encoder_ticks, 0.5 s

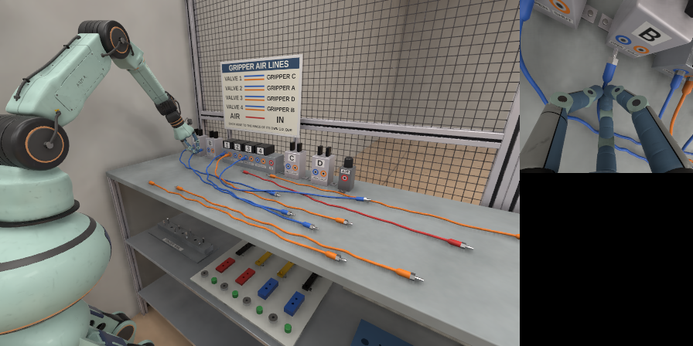R joints -25 37 89 -37 31 150, 599 217 65, 43 -8 -90, -11 -99 4, 0, tips 0 -14 147, 7 0 150, -3 1 148. Torso joints 286. Base. Camera -127 -748 366, 74 58 -34, 61 -79 -2
1760,2471,3063,1621,2395,3756,0,0,-14,147,7,0,150,-3,1,148,286,0,0,2048

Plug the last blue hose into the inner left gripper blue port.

1770,2488,3030,1650,2412,3731,10,0,0,140,-17,-10,134,17,-10,134,286,0,0,2048
